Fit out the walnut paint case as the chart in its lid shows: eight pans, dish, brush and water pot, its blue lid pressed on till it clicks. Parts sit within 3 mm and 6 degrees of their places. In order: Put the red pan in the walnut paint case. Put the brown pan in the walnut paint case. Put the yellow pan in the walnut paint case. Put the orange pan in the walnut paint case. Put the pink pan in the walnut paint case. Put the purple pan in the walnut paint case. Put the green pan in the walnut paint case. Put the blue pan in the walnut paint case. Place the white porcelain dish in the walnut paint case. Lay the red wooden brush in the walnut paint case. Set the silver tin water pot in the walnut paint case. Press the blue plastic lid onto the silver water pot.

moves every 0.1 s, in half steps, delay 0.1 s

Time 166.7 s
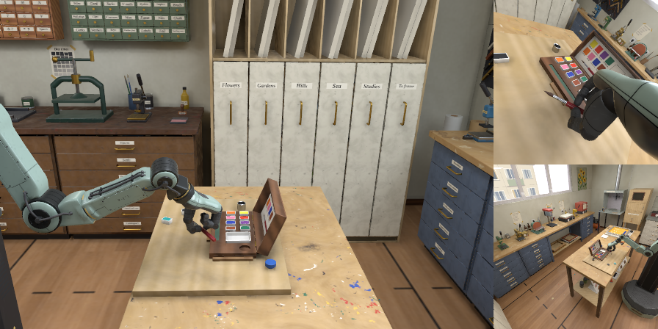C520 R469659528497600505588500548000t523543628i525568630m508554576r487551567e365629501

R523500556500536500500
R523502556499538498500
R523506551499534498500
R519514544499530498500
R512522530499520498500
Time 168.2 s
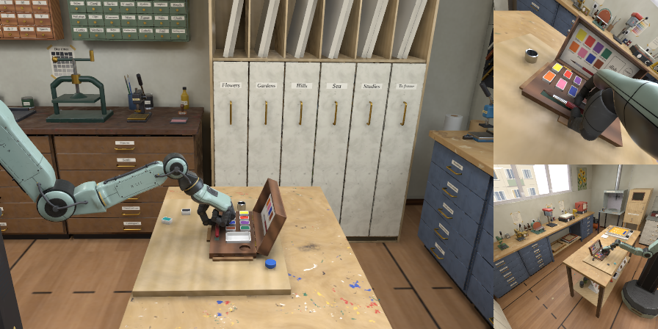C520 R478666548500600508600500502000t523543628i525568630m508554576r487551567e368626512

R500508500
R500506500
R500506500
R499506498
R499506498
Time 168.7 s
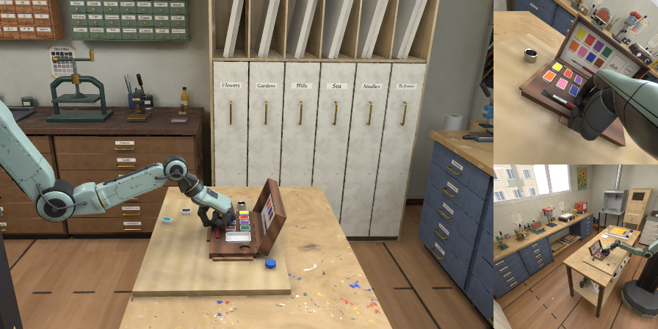C520 R478667548501600509600499501000t523543628i525568630m508554576r487551567e367627512

hold
hold
R500500500500500500500
hold
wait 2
Rt501505499i500495498
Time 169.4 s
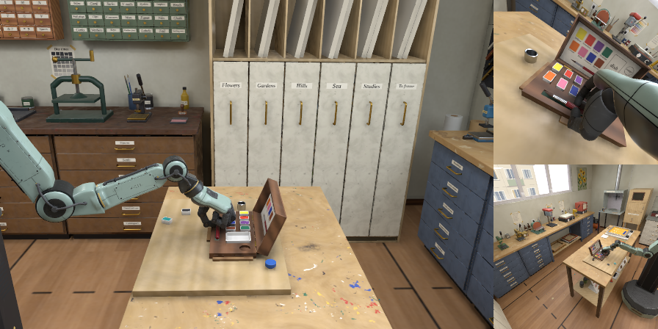C520 R478667548501600509600499501000t523543628i525568630m508554576r487551567e367627512

R499502498t500502499i500498499
R498506496501500502500t500499500i500501500
hold
Rt500499500
Rt500499500i500502500
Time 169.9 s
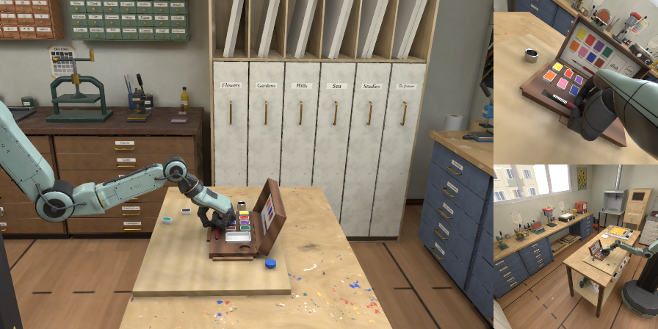C520 R478667548501600510600499502000t523542628i525569630m508554576r487551567e367627512

Rt500498499i500503500
Rt500498500
Rt500499500i499503501
R500498500i499503501
R501490502500500500500i499503502
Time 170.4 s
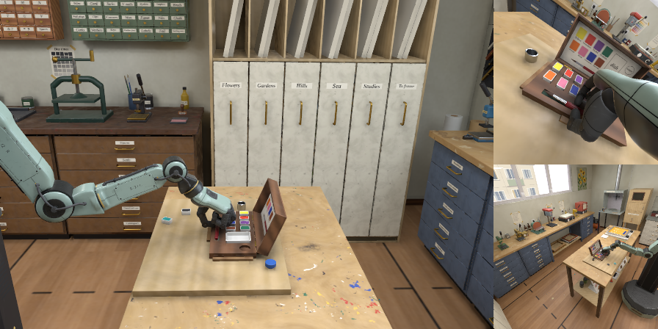C520 R478667548501600510600499502003t523540628i525570629m508554576r487551567e367627512

R504476504502502499500
R505464511506504499500m500499504r500499504
R510460524515510499500m500500507r500499506
R515464539522516500500i500501500m500500507r500499506
R521476552524518499500t500496501i499504500m500500507r500499507
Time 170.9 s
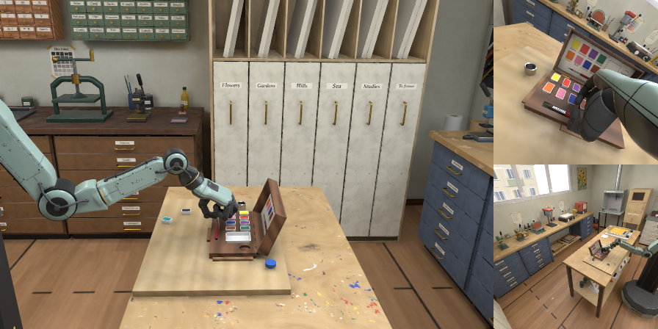C520 R480659552503598518600498495004t523540628i524573631m508553581r487550572e368626512

R524490557524520499500t500492500i499507499m500499506r500499506
R524496557521522498500t500489500i499510499m500499505r500499505
R522498558516522496500t500492500
R522500558513522496500i499505500r500499501
R521500561510522497500
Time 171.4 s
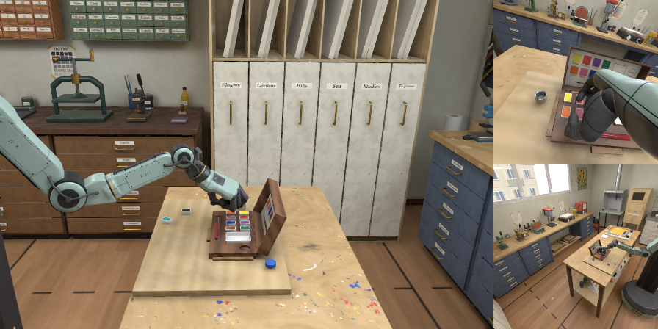C520 R487657569509593535597499475019t522529628i523583630m508552589r487549579e373623518

R523504560504522498500
R524510557500522500500
R518516549498520501500
R515518539497516499500
R508516525497510499500
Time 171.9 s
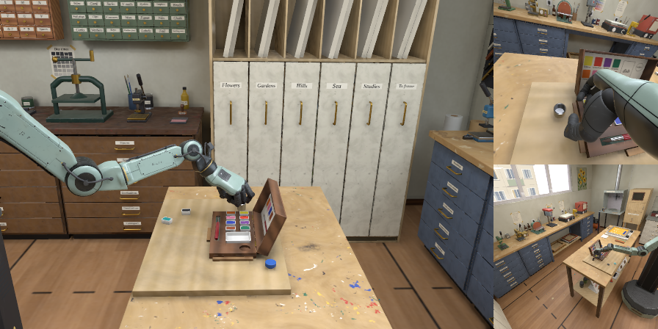C520 R493660584517592535590500457020t522529629i523584630m508552589r487548580e380615529

R504508512498504501500
R502504504
hold
R499500498
hold
R500500500
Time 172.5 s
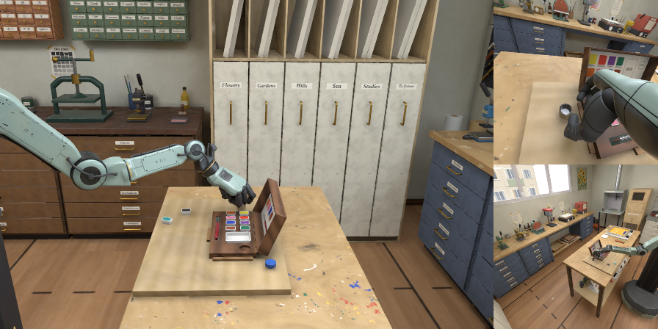C520 R495662587517593533589500454020t522529629i523584630m508552589r487548580e382612533

R504508509
R510516520
R512520525
R512520523t500501500i500499500
R507514514t500504500i501496500
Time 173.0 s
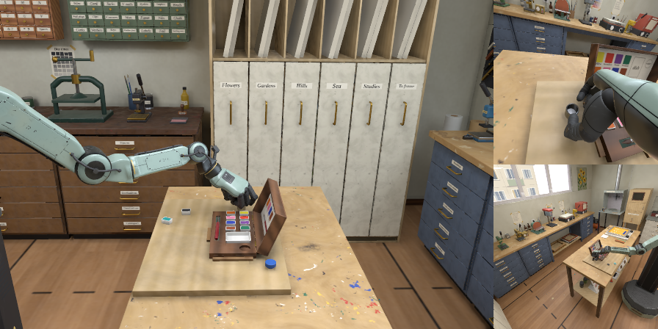C520 R497665591517593533589500454020t522529629i523584630m508552589r487548580e385608536

R503506505t500505500i501495500
hold
Ri500496500
Ri500496500
Rt500502500
Rt500499499i500499499
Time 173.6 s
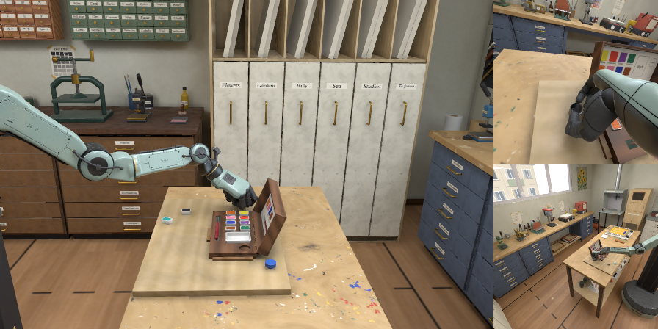C520 R498667592517593533589500454013t522533629i523578631m508552589r487548580e386606537

Rt500502499i500498499m500500497r500501497
Rt500503498i500497498m500500496r500500496
R499496498t500505499i501495499
R499490498m500500496r500500497
R501474497m500500496r500500497
R500460496m500500496r500500497
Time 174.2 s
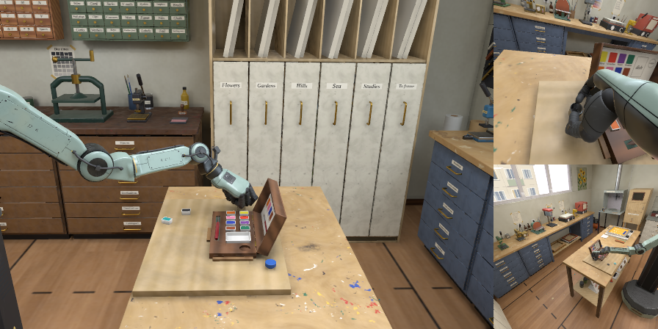C520 R497665592517593533589500454012t522534629i524578631m508552584r487549575e386607537

R500452482500502500500m500500496r500501497
R501452466500506500500m500500496r500501497
R504464440500508500500
R505478415500512500500m500501497r500501497
R505492402500514500500
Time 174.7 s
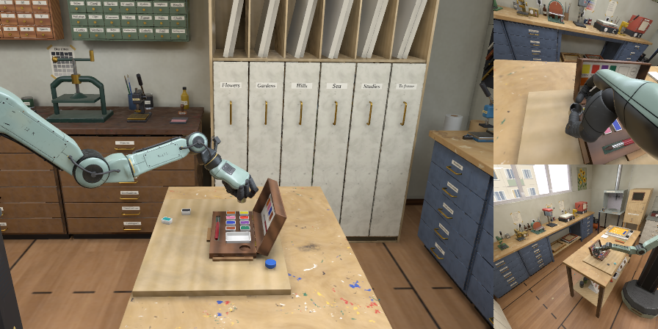C520 R498654581519593532586500449012t522533629i524577631m508552578r487550570e384610533

R507498396500514500500
R506500394500514500500m500501499r500501498
R504500395500514500500
R504500395498514501500
R507500396498514501500
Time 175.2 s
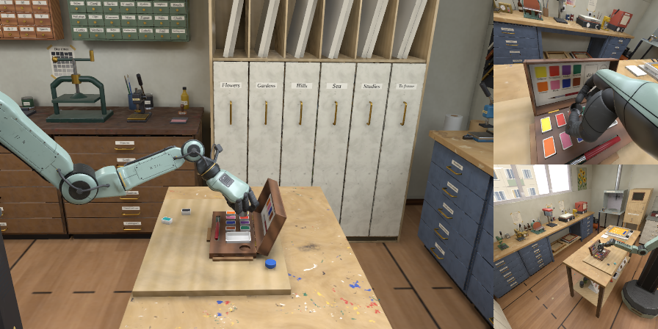C520 R499653552524592530579500438013t522533629i524577631m508554576r487551567e380617521

R507500396500516500500
R505504397500516500500
R505510406498514501500
R503518416498512501500
R502526441500508500500
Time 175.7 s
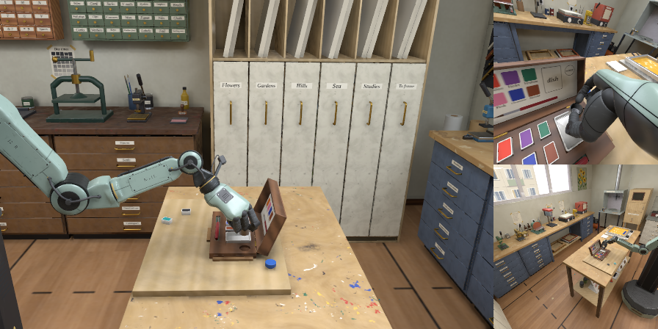C520 R501655524527593526570500428013t522533629i524577631m508554576r487551567e379621511

R501530466500504500500
R500522487
R500512496497502499500
R500504500
hold
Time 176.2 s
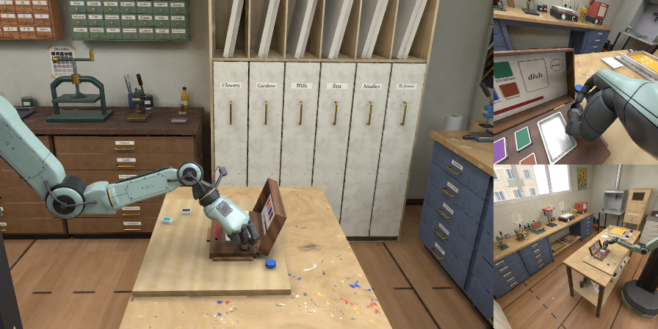C520 R501661517528593525567500426013t522533629i524577631m508554576r487551567e377622508

hold
R500502500503500501500
R502504499504500500500
R502504499
R500504500
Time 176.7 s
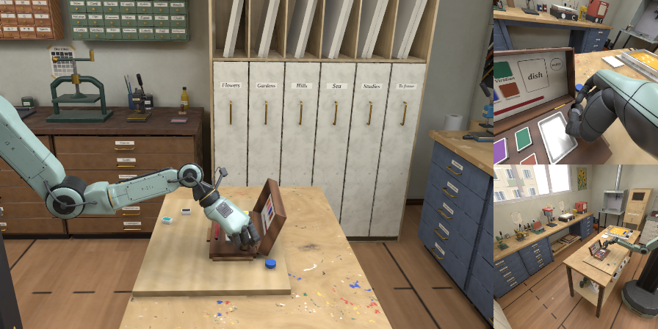C520 R501661518528592527567501426013t522533629i524577631m508554576r487551567e377622508

R498506501
R500508500
R500508500
R500504500
hold
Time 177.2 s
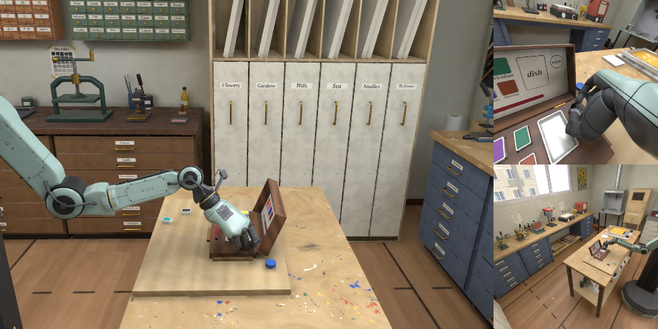C520 R501663518528592527567501426013t522533629i524577631m508554576r487551567e377622507

hold
R500500500t500503498i500496498
Rt500501499i500499499
R500500500t500499500i500501500
hold
Rt500498500i500501500
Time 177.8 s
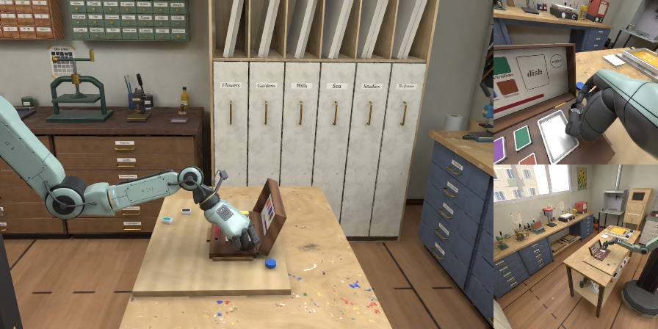C520 R501664518528592527567501426014t522533629i523578631m508554576r487551567e377622507

Rt500497500i500504500m500499503r500499503
Rt500498500m500499507r500498506
Rr500499508
Rm500500507r500499507
R497496499t500501500m500500507r500499506
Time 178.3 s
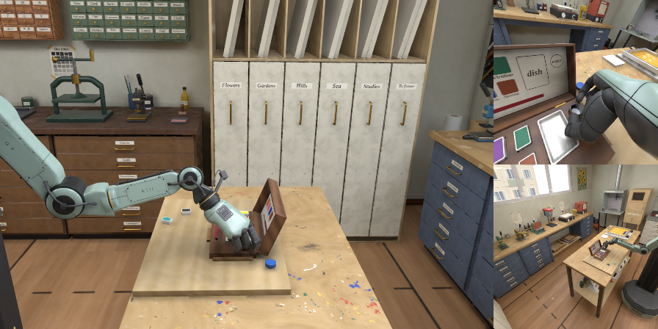C520 R501664518528592527567501426018t522530629i523582631m508553582r487549574e377622507

R499490498i499500500m500499506r500499504
R502480495503498496500
R506474490505496493500r500500502
R514480479511490490500r500500501
R521486470517486485500t500498500i500501500
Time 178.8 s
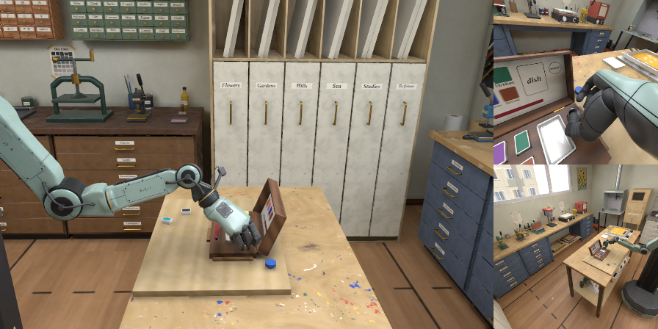C520 R502659516531590530569501428016t522531629i523582631m508552589r487548579e377622506

R524494459518484482500t500497500i500502500
R529500455518482482500
R532500455517480485500
R532502455514480488500
R529510455511482490500
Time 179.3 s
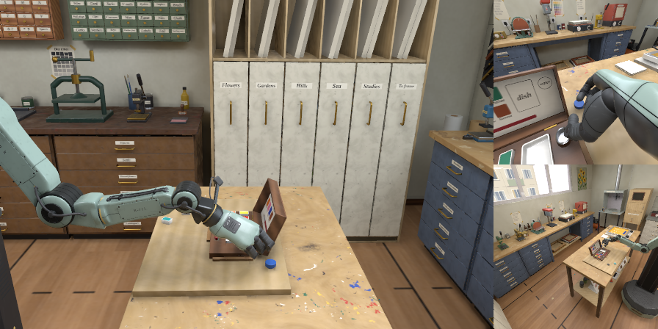C520 R510657506536579550581501441020t522529629i523584631m508552589r487548580e377623497

R529518455510484493500
R524524463506486495500
R519524471503488496500
R511520481
R505510493500498500500
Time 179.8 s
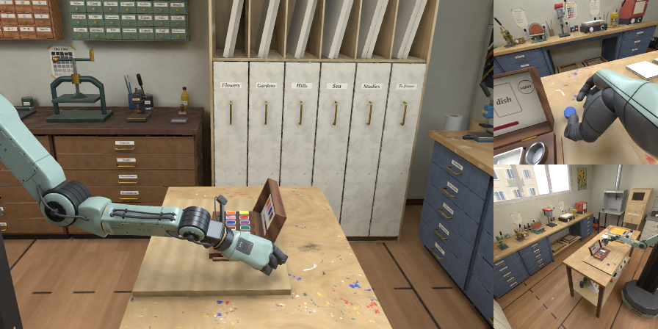C520 R517663496532574559588500453020t522529629i523584631m508552589r487548580e385617489

R501504497
hold
hold
hold
R506510513
R512520525
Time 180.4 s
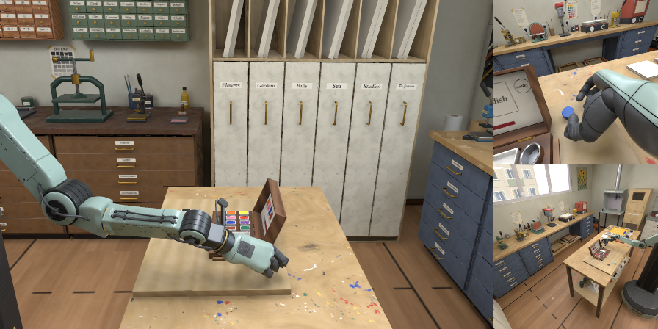C520 R517664496532574559588500453020t522529629i523584631m508552589r487548580e386616488

R513522527
R512520523t500502500i500498500
R508512512t500505500i501495500
R502506504i501495500
Ri501495500
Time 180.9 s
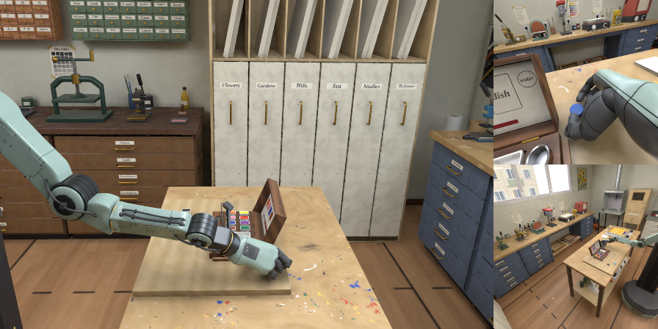C520 R520669501531574559588500453016t522531629i523581631m508552589r487548580e390613490

R498502501500498500500t500502500i500496500
Rt500498499i500499499
Rt500500498i500497498m500500498r500500498
Rm500500496r500500496
R499500498t500503499i500497499
Rm500500496r500500496
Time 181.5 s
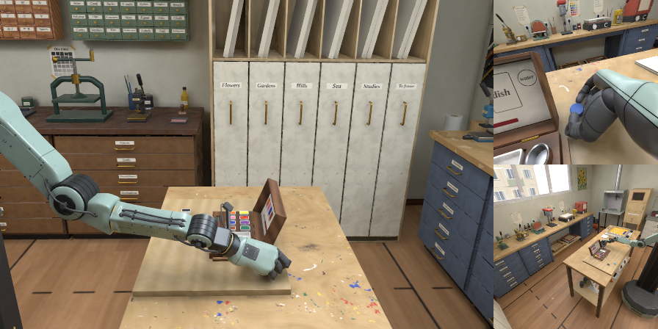C520 R520669502531574559589500454014t522532628i523578630m508552587r487548578e390613490

Rt500502500i500498500m500500496r500500497
R500498500r500501497
R500494500m500501497r500501498
R495484498
R482468495500504500500
